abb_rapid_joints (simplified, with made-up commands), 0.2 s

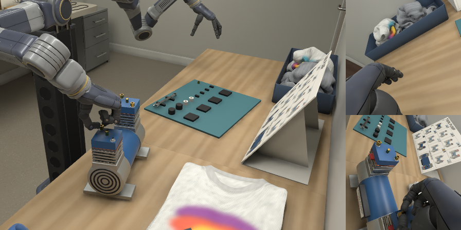R joints 84 86 -82 68 119 -86 -75, 429 -469 978, 0 0 -100, 50 86 0, 0, tips 17 35 106, 20 56 108, 6 45 69, -10 42 62, -21 40 56. L joints 93 47 -51 116 50 -98 5, 374 447 975, 0 0 -100, -97 -26 0, 96, tips 15 12 123, 21 -106 124, 4 -106 125, -13 -107 122, -28 -104 102. Torso joints 556. Base. Camera 857 -1070 1425, -33 81 -49, 91 40 5
T_ROB_R: MoveAbsJ [83.9,86.1,-82.1,68.3,119.2,-86.5,-75.3], v10, fine, tool0;
T_ROB_R: g_MoveTo 0.0;
T_ROB_R: Set_thumb [16.5,35.4,105.9];
T_ROB_R: Set_index [19.8,55.6,108.5];
T_ROB_R: Set_middle [6.2,44.5,69.2];
T_ROB_R: Set_ring [-9.6,41.9,61.5];
T_ROB_R: Set_little [-20.9,40.1,56.0];
T_ROB_L: MoveAbsJ [92.7,46.7,-51.4,115.8,49.6,-98.0,4.8], v10, fine, tool0;
T_ROB_L: g_MoveTo 96.0;
T_ROB_L: Set_thumb [15.1,12.0,123.1];
T_ROB_L: Set_index [21.1,-105.7,124.2];
T_ROB_L: Set_middle [4.0,-106.2,125.3];
T_ROB_L: Set_ring [-12.5,-106.9,121.5];
T_ROB_L: Set_little [-28.1,-104.4,102.2];
Set_torso [555.6];
Set_base [0.0,0.0,0.0];

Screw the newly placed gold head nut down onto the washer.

T_ROB_R: MoveAbsJ [84.0,86.0,-82.2,68.4,119.2,-86.4,-75.3], v10, fine, tool0;
T_ROB_R: g_MoveTo 2.0;
T_ROB_R: Set_thumb [18.5,33.3,105.9];
T_ROB_R: Set_index [17.8,58.6,108.5];
T_ROB_R: Set_middle [6.2,44.5,68.4];
T_ROB_R: Set_ring [-9.6,41.9,62.5];
T_ROB_R: Set_little [-21.3,40.2,55.3];
Set_base [0.0,0.2,0.0];
